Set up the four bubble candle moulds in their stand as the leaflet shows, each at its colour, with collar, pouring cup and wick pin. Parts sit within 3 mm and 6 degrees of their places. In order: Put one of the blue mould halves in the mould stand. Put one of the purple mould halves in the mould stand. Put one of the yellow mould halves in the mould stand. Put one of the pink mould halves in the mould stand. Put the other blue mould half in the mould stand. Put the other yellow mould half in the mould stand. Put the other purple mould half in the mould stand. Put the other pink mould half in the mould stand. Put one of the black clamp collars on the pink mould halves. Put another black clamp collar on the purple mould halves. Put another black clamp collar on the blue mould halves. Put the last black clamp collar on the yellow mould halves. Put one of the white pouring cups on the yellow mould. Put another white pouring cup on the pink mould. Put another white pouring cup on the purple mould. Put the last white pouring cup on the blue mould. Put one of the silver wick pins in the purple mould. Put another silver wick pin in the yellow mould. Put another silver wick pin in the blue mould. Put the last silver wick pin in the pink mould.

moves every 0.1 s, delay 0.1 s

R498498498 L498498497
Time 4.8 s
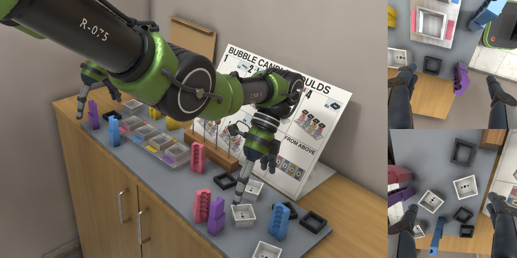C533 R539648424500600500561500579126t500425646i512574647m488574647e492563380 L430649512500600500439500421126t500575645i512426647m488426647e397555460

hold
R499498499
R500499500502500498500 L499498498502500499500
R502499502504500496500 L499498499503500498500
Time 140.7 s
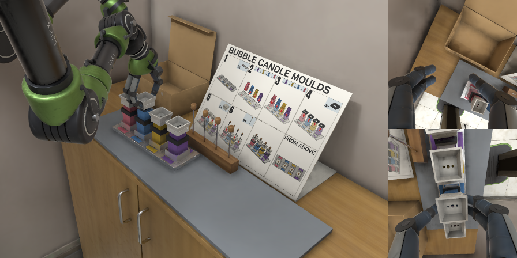C533 R468634496500600499429499430037t500473645i512527646m488527646e444590399 L445610552513597523588500453062t500540645i512461647m488461646e379585479

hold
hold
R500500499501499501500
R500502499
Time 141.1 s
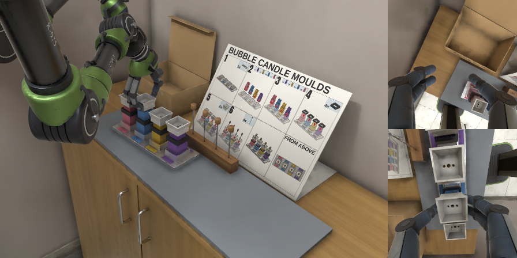C533 R468635497500600499429500429036t500473645i512527646m488527646e444590399 L445610552513597523588500453062t500540645i512461647m488461646e379585479

R500505498500499501500
R500508498
R500509498
R500509499t500510498i500492498m500492498
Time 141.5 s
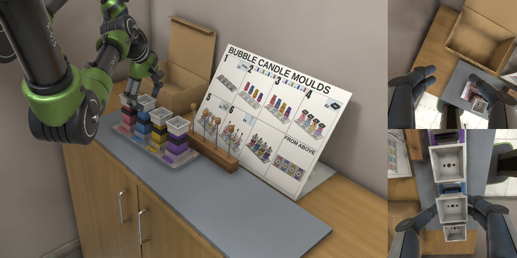C533 R468637496499600499430499429036t500473645i512527646m488527646e444591399 L445610552513597523588500453062t500540645i512461647m488461646e379585479

R500507499
R500505499
hold
hold
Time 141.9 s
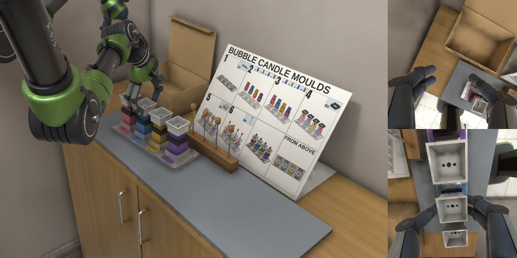C533 R468640497499600499430499429037t500473645i512527646m488527646e444591399 L445610552513597523588500453062t500540645i512461647m488461646e379585479

hold
Rt500505499i500496499m500496499
R500499499t500501500i500500501m500500501
Rt500498500i500502500m500502500
Rt500497500i500503500m500503500
Rt500496500i500504500m500504500
R500498498t500492500i500508500m500508500
R500495498t500490500i500509500m500509500
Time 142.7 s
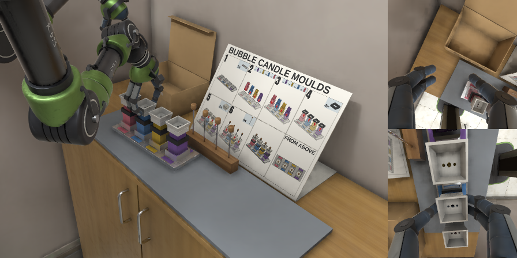C533 R468640497499600499430499429043t500470645i512530647m488530647e444591399 L445610552513597523588500453062t500540645i512461647m488461646e379585479

R500489498
R502477498
R506467496500502500500
R517465491500506500500
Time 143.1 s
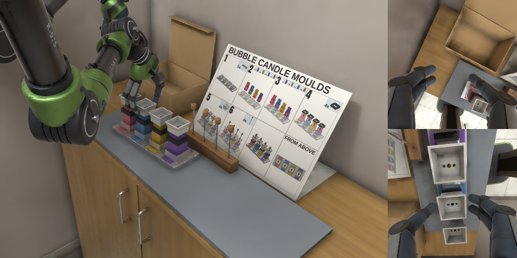C533 R468637496499600499430499429060t500461645i512538647m488538647e444591399 L445610552513597523588500453062t500540645i512461647m488461646e379585479

R530471484500510500500
R547477477500515500500
R559480471500519500500
R567480467500522500500
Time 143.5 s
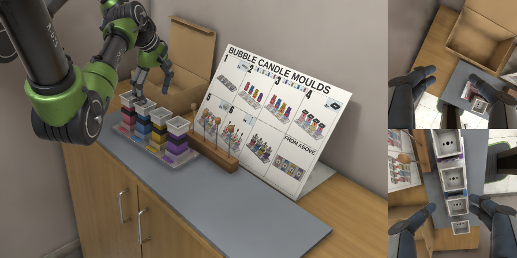C533 R477626492499600500423499436061t500460645i512538647m488539647e446591398 L445610552513597523588500453062t500540645i512461647m488461646e379585479

R570482464500524499500
R571489464500524499500
R569499465500523499500
R562509469500521499500
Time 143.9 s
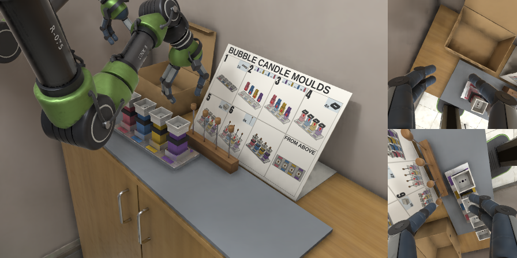C533 R500621481499600501409499459061t500460645i512538647m488539647e451591397 L445610552513597523588500453062t500540645i512461647m488461646e379585479

R552515474500517499500
R535513482499512499500
R521507489499507499500
hold
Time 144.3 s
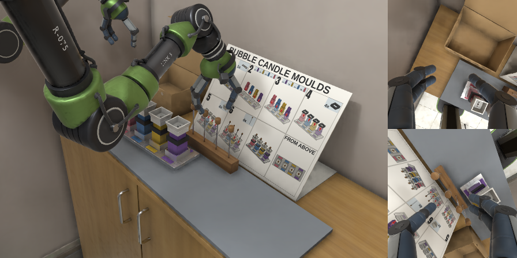C533 R518624471499600501402499479061t500460645i512538647m488539647e456590396 L445610552513597523588500453062t500540645i512461647m488461646e379585479

hold
hold
R499500499
hold
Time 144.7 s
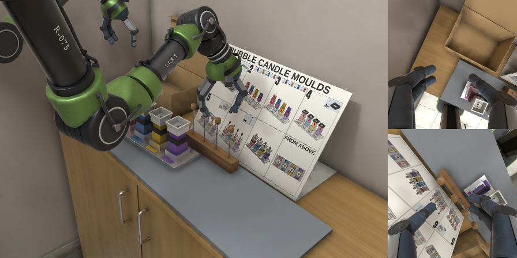C533 R521625470500600500402500482061t500460645i512538647m488539647e457590397 L445610552513597523588500453062t500540645i512461647m488461646e379585479

hold
R499501499t500508500i500492500m500492500
R499503499500501500500t500512500i500488500m500488500
R499508499t500512500i500488500m500488500
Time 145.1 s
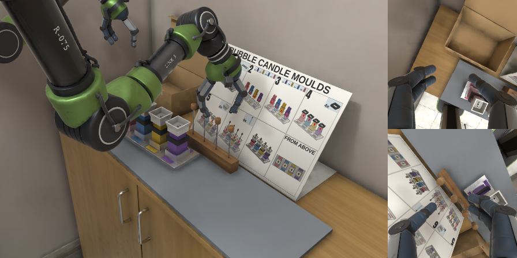C533 R521625470500600500402500482055t500463646i512536647m488536647e457590396 L445610552513597523588500453062t500540645i512461647m488461646e379585479

R499513499t500512500i500488500m500488500
R499516499t500502500i500499500m500499500
R499517499t500508498i500494499m500494499
R500513499t500503500i500497500m500497500
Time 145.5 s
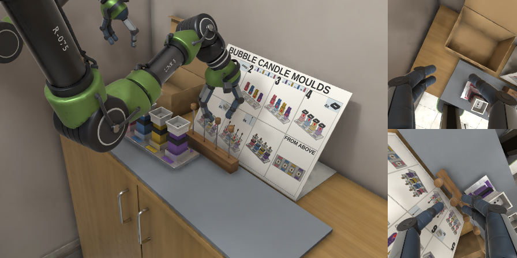C533 R520630470500600500402500482033t500474646i512525647m488525647e456590396 L445610552513597523588500453062t500540645i512461647m488461646e379585479

R499508499t500505500i500495500m500495500
R500504499i500496500m500496500
Rt500509497i500493498m500493498
Rt500501500i500498500m500498500
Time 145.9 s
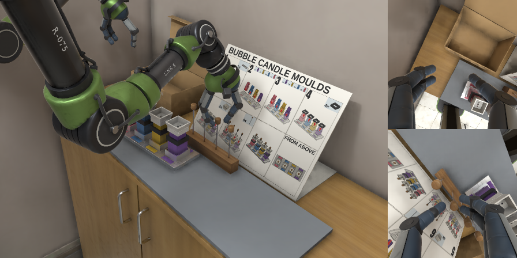C533 R520633470500600500402500482024t500479645i512520646m488520646e456590395 L445610552513597523588500453062t500540645i512461647m488461646e379585479

R499499499t500507498i500494499m500494499
Rt500497502i500502501m500502501
Ri500501501m500501501
hold
Rt500503500i500497500m500497500
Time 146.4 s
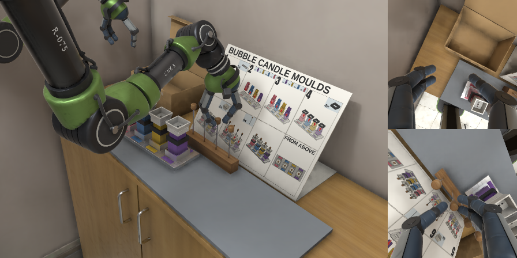C533 R520633470500600500402500482020t500481646i512518647m488518647e456590395 L445610552513597523588500453062t500540645i512461647m488461646e379585479

Rt500505500i500495500m500495500
Rt500505500i500495500m500495500
Rt500505500i500495500m500495500
Rt500503499i500498499m500498499
Rt500511496i500492497m500492497
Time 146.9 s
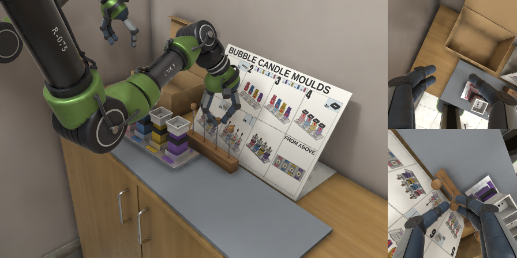C533 R520633470500600500402500482010t500486646i512513647m488513647e456590395 L445610552513597523588500453062t500540645i512461647m488461646e379585479

R500498499t500517491i500487494m500487494
R500494499t500517491i500486494m500486494
R500486499t500515493i500488495
R499470499t500513494
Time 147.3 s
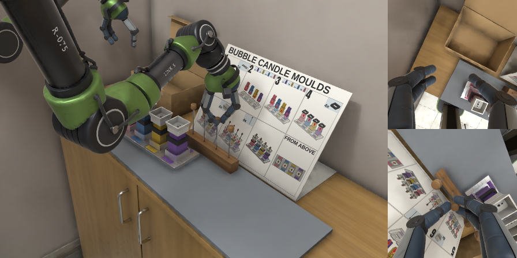C533 R520633470500600500402500482003t500491644i512510645m488512646e456590395 L445610552513597523588500453062t500540645i512461647m488461646e379585479

R496454499500498500500t500514494m500486495
R487440500500495500500
R475435500500491500500
R459438501500485501500t500513494i500490497 L499499499
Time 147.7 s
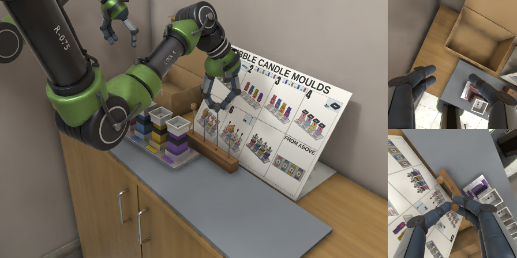C533 R519620470500600500402500480002t500491644i512509645m488511646e457590397 L445610552513597523588500453062t500540645i512461647m488461646e379585479

R447445501499481502500t500512495i500491497m500487495
R443455501499479503500t500511495i500492497m500488495
R448467501498481503500t500510496i500493497m500490496
R462490501499486502500t500509496i500494497m500491496
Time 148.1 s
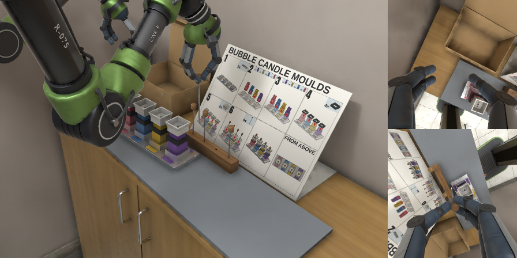C533 R504600471499600500407499462003t500490644i512509646m488511646e454589399 L445610552513597523588500453062t500540645i512461647m488461646e379585479

R476510500499491501500t500508496
R488521499i500495498
R495520498t500508497
Rt500509496m500490496
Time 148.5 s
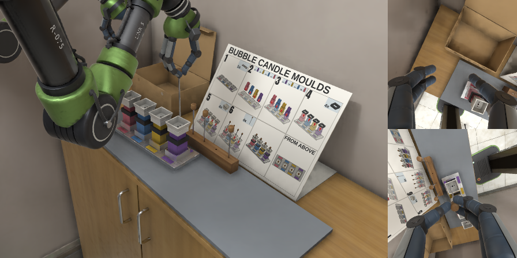C533 R494600472498600498413497450003t500490644i512509645m488511646e451591397 L445610552513597523588500453062t500540645i512461647m488461646e379585479

R499506499t500510496i500494498
R500501499
hold
hold
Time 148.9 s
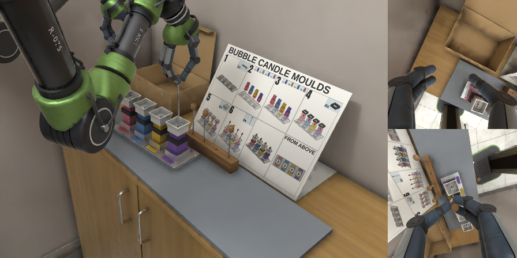C533 R494603472497600498413497450003t500490644i512509646m488511646e450591395 L445610552513597523588500453062t500540645i512461647m488461646e379585479

R500500500499500502500
R501501500498500503500
R501504500498500503500
R501507499
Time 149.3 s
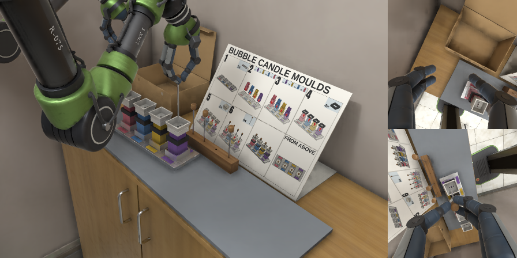C533 R494604472495600497413494450003t500490644i512509646m488511646e451591396 L445610552513597523588500453062t500540645i512461647m488461646e379585479

R500509499t500509497
R500509499
R500507498
R500505498
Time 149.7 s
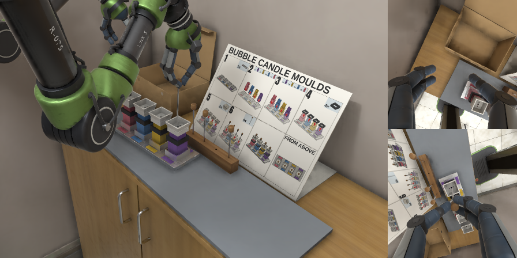C533 R494607472494600496414493450003t500490645i512509646m488511646e451591396 L445610552513597523588500453062t500540645i512461647m488461646e379585479

Rt500507497i500495498m500492497
Rt500506497i500496498
Rm500493497
Ri500497499
Rt500508497i500495499m500491496
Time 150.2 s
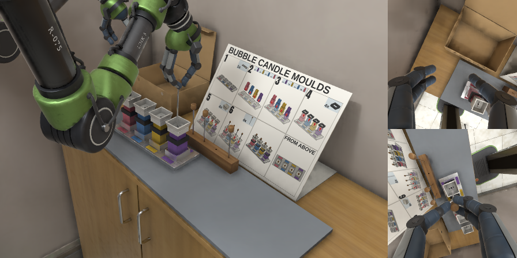C533 R494607472494600497413493450003t500490644i512509645m488511646e451591396 L445610552513597523588500453062t500540645i512461647m488461646e379585479

Rt500510496i500493498m500489496
Rt500512495i500492497m500488495
R499500499i500493497
R499498499t500511495
R499494499
R500492499
R500492499
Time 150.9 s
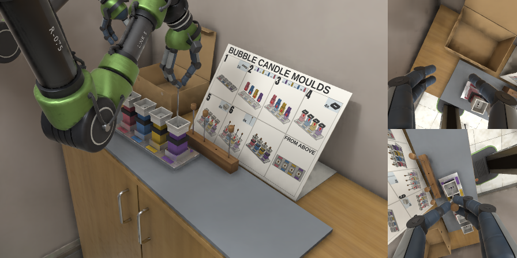C533 R494606472494600496414493450003t500490644i512509645m488511646e451591396 L445610552513597523588500453062t500540645i512461647m488461646e379585479

R500494498
hold
hold
hold
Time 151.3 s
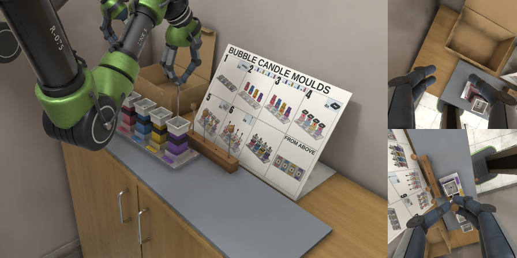C533 R494604472494600496414493450003t500490644i512509645m488511646e451591397 L445610552513597523588500453062t500540645i512461647m488461646e379585479

Rt500510496i500494498
hold
R499500499
R499501499500500499500
R498502499500500498500m500489496
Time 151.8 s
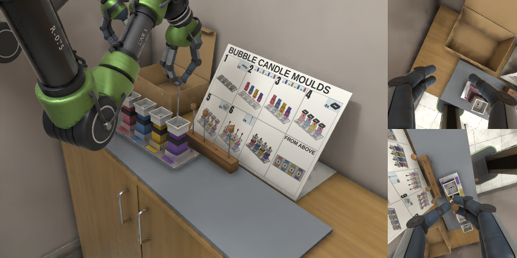C533 R494605472494600496414493450003t500490644i512509646m488511646e451591397 L445610552513597523588500453062t500540645i512461647m488461646e379585479

R498506499
R499508499t500509496
R499508499
R500506499
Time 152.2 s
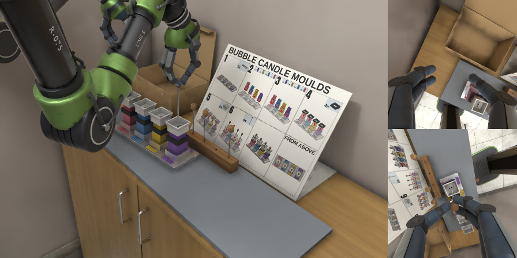C533 R494606472496600496413495450003t500490644i512509646m488511646e450591396 L445610552513597523588500453062t500540645i512461647m488461646e379585479

Rt500508497i500495498m500490496
hold
hold
hold
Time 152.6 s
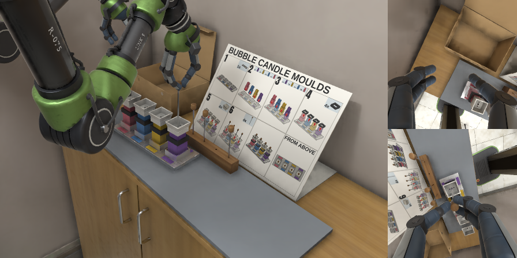C533 R494608472496600496413495450003t500490644i512509646m488511646e450591395 L445610552513597523588500453062t500540645i512461647m488461646e379585479

R499503498
R499508498t500508497i500496498
R499518498m500491496
R499527498501500500500t500507497
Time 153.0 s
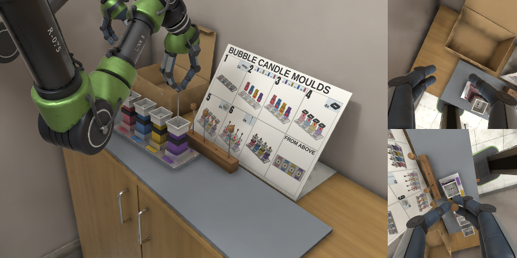C533 R494610472496600496413494450003t500490644i512509646m488511646e450591395 L445610552513597523588500453062t500540645i512461647m488461646e379585479

R499533498
R500536498
R500536499
R500535498t500508497m500490496
